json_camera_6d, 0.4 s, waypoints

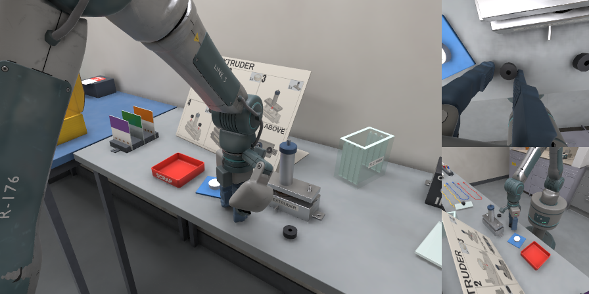R 42 152 686, 4 88 48, 48 40 -78, 40. Camera 473, -4 -88 -47
{"arm": {"position": [0.042, 0.152, 0.686], "rotation": [0.877, -0.262, 0.402, 0.478, 0.405, -0.779], "gripper": 0.040}}

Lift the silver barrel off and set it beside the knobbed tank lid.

{"arm": {"position": [0.044, 0.113, 0.662], "rotation": [0.912, -0.242, 0.331, 0.407, 0.428, -0.807], "gripper": 0.040}}
